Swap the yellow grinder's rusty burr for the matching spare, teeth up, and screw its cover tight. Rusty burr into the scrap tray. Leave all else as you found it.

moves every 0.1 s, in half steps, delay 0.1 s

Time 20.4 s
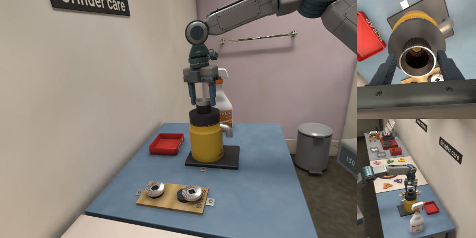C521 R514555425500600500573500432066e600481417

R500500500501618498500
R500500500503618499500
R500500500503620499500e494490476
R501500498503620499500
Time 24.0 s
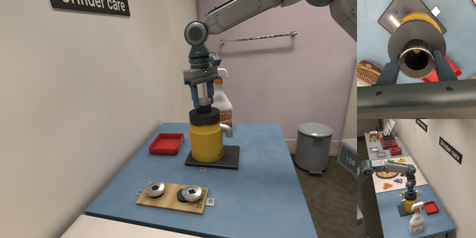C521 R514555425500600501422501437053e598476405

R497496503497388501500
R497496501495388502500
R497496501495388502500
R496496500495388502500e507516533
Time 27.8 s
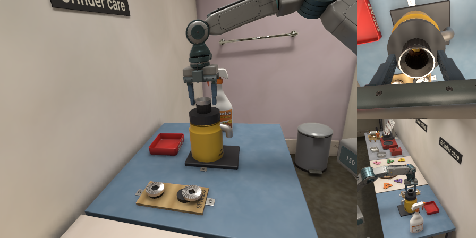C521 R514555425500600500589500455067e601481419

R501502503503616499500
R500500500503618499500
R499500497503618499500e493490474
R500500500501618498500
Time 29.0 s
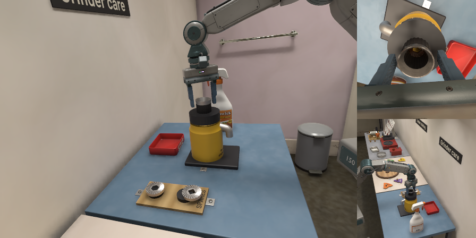C521 R514555426501600500400501496067e596475402

R500500500503592499500
R499500502500566500500
R500500500500534500500
hold
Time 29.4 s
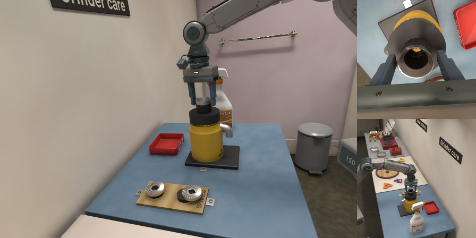C521 R514555426500600500420500561067e594475397

hold
R499500502500500500500
R499500502500494500460
R500500500500466500460
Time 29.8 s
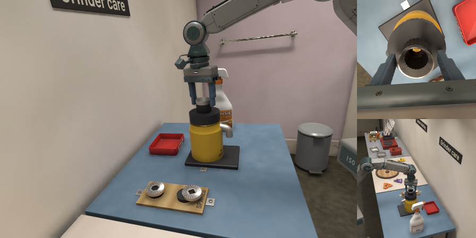C521 R514554426500600500423500564067e594475397

R500500500499432502460e508502518
R499500502499406502490
R499500502499394504490
R499498502497388503490
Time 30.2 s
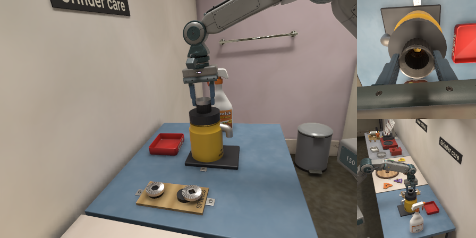C521 R514555425501600500401501515053e595475400

R497498501497388503500
R497498501497388503500e512506530
R497498501495388502500
R497498501495388502500
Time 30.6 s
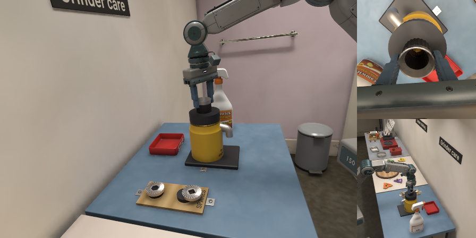C521 R514555425501600502422502437053e597476404

R497498501494388504500
R498498499492386503500
R498498499493386502500e510512536
R498496499491388501500
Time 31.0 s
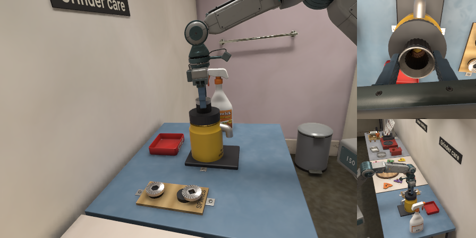C521 R514555425500600504495504400053e599477409

R498496499492388499500
R498496499490388498500
R498494499491388496500
R500492500491388496500e502526539
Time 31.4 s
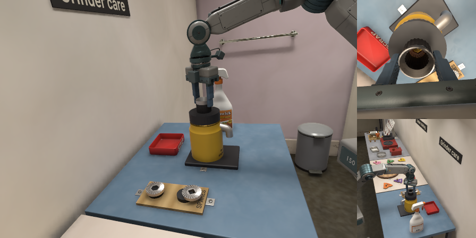C521 R514555426498600504571504430053e601479415

R500490500491388495500e500530540
R500488500492388493500e495530537
R500486500495388492500e492530533
R500484500497388492500
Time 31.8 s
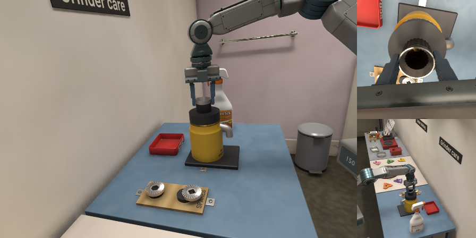C521 R514554425497600501600503506053e603482422

R498496499498390499500
R503496499499400502500
R503494499499416502500
R500496500500450500500
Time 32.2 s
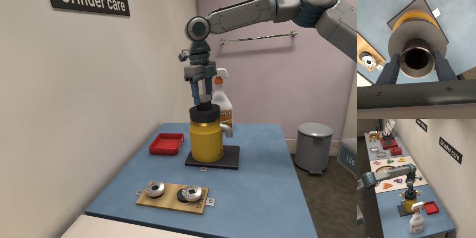C521 R514553425500600500567500574053e602488427

R500500500500482500500
hold
R500498500
R500496500
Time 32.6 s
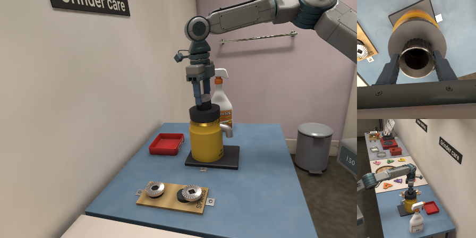C521 R514553425500600500556500583053e602489429

R500484500
R501470496
R506458485500498500500
R515458467500496500500e512482490
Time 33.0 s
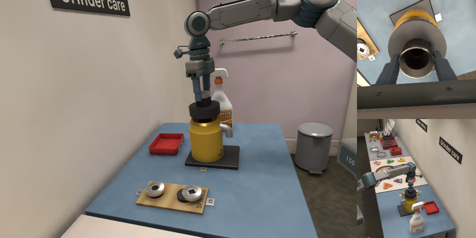C521 R514548425500600500556500583053e602488428

R526476437500492500500
R538502412500490500500
R541528398500488500500
R540550400500486500500
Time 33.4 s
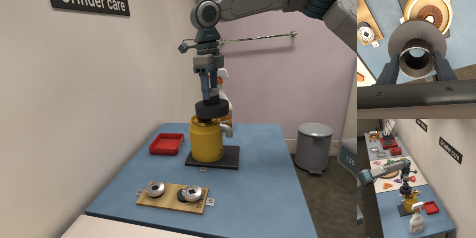C521 R520546410499600500550500586053e607482425

R536568409500484500500
R534578417500484500500
R530590426500484500500e480514503
R525600439498486499500
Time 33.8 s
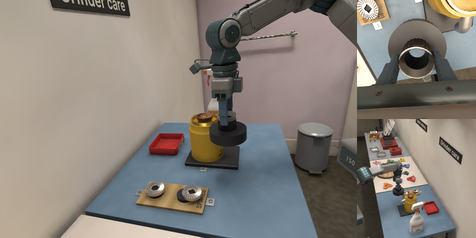C521 R528561390499600500540500592053e608479421

R519606456498486499500
R512606468500488500500
R507594481500490500500
R503576493500492500500
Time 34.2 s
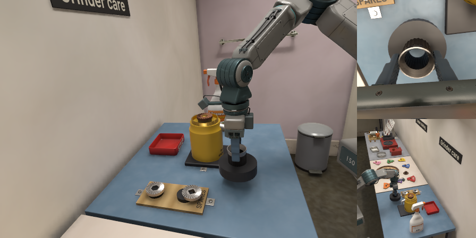C521 R532584381500600500531500595053e600485423

R503550499
R503530499
R500512500
hold
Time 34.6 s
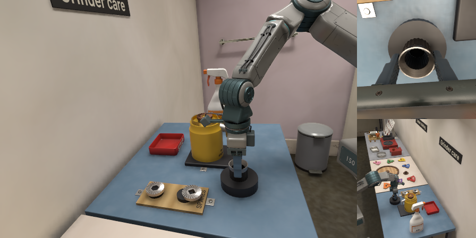C521 R532594380500600500528500596053e595490423

hold
hold
R500500500500500500512
hold
hold
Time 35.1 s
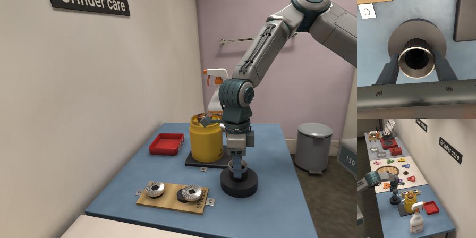C521 R532594380500600500528500596064e595490423

hold
R500496500
R500478500
R499456502
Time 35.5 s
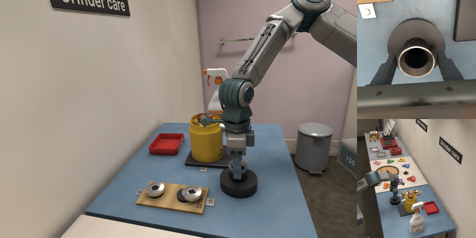C521 R532594380500600500528500596065e595490423

R494436515503504503500e532472499
R487424534505510508500e541466498
R478420558507514511500
R470420574510516514500
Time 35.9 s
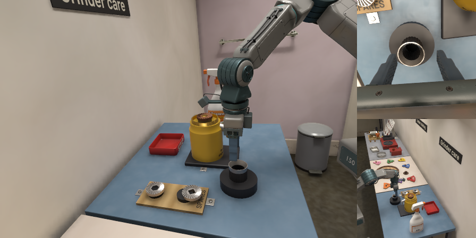C521 R530579386496600502533499594065e601484423

R463424587511518517500
R461430592510518519500
R459438598508518518500
R458444600508518518500
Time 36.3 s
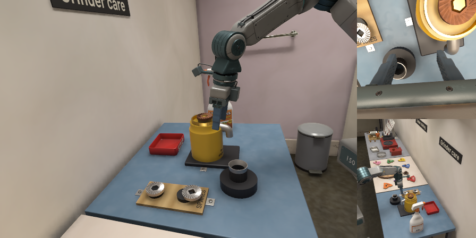C521 R522563405484598511545498589065e611478422

R462460595506516517500e514504514
R466478583505512515500
R476502557503508510500
R487516529502506505500
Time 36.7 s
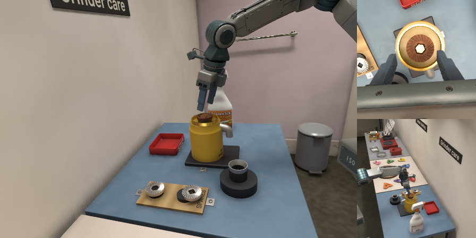C521 R514556424474595517555500584065e614478425

R494514511
hold
hold
hold
hold
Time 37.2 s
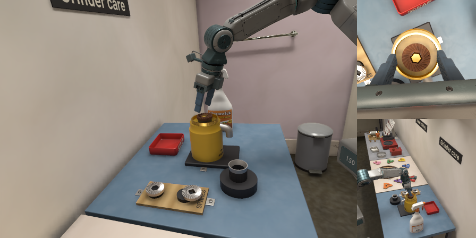C521 R513558426473595518556500583065e613479426

hold
R501518498
R499536497
R499538497
R499528497
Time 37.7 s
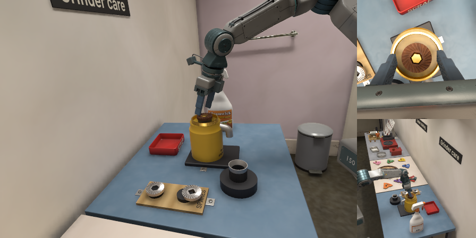C521 R513562426473595518556500583065e612480426

R501514498
hold
hold
hold
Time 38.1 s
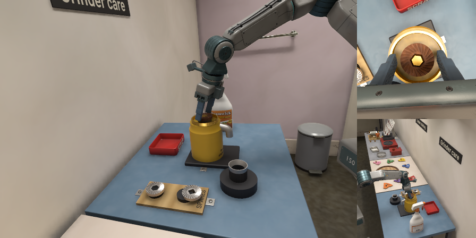C521 R513566426473595518556500583065e611481427

R500500500500500500495
hold
R500500500500500500495
R500500500500500500495
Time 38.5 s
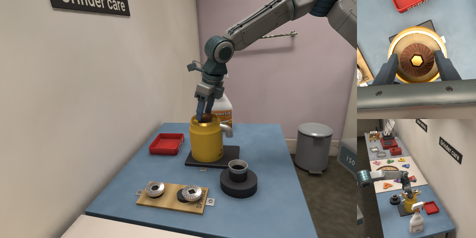C521 R513566426473595518556500583058e611481427

R500500500500500500495
R500500500500500500495
hold
R500500500500500500495
R500492500
R500478500500500500504
R492466505
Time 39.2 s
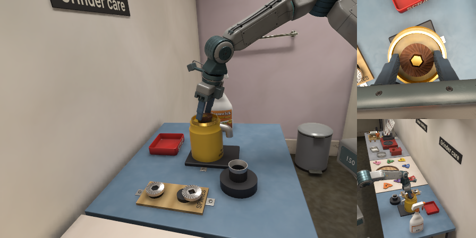C521 R513566426473595518556500583055e611481427

R478454513501500503500
R455454530
R421466551e457536512
R412508557503502503500e435560518
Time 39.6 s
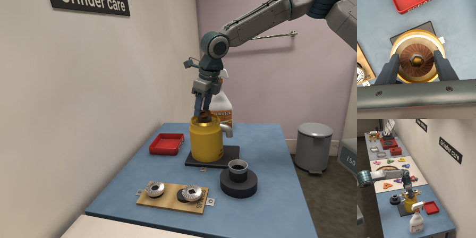C521 R509560428474595517556500583055e609483427

R409530560501504503500
R412542559
R414554557501502503500
R421566551501504503500
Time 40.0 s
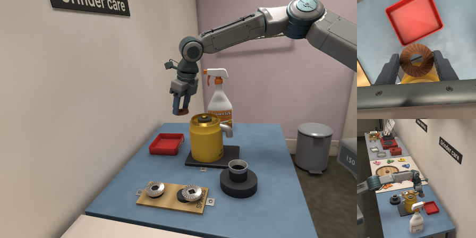C521 R490565441473594519557500582055e593498430

R431578547
R445584537502502501500
R460588526
R475574514500502500500
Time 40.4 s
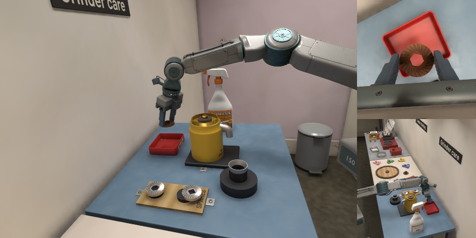C521 R475581451473594520559500581055e578517427

R489554507499502502500
R497532503e498522506
Re502510505
hold
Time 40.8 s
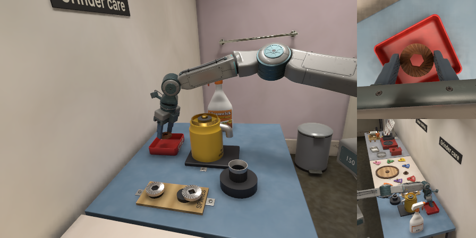C521 R472593453472594520560501580055e574526426

hold
hold
R504518500
R507538498
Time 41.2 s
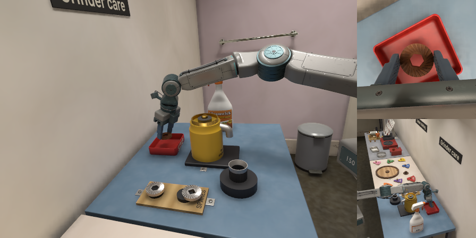C521 R472593453472594520560501580055e574526427

R505550498
R501550498
R500538500
R500524500
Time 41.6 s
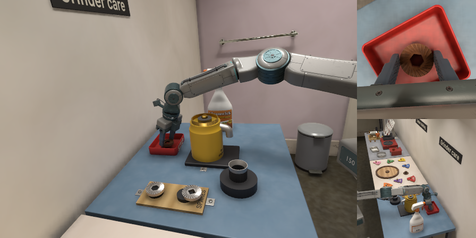C521 R472603453472594520560501580055e574530428

hold
hold
R500500500500500500500
hold
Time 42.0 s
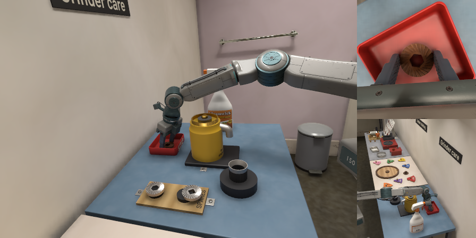C521 R472605453472594520560500580055e574531428

hold
hold
R499500502500500500510
R499500502500500500509
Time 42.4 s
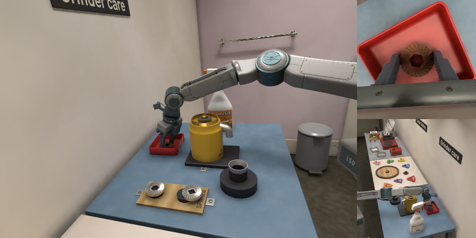C521 R472605453472594520560500580055e574530428

hold
hold
R501494498
R501480498
R501462496
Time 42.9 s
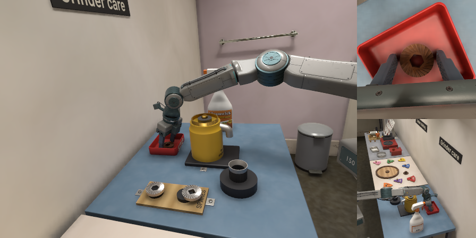C521 R472605453472594520560500580064e574530428

R500450489500498500500
R498446471498494499500
R497452439499488497500
R495460411501484498500
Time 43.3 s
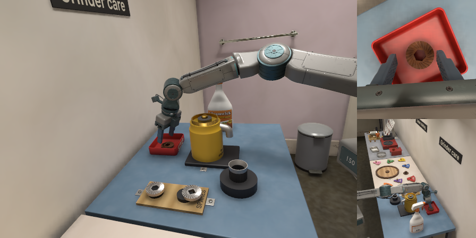C521 R472595450472594519558501581064e575525427

R495468393501482498500e501462481
R494476386498480499500
R494484386498478499500
R494490385500476500500
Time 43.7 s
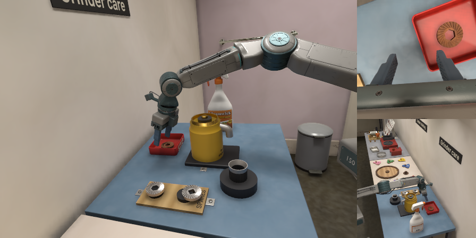C521 R471588428471594515547500588064e575516423

R495496383500478500500
R494500385498478499500e484492468
R494504386498478499500e480502469
R494512391500480500500e479504466
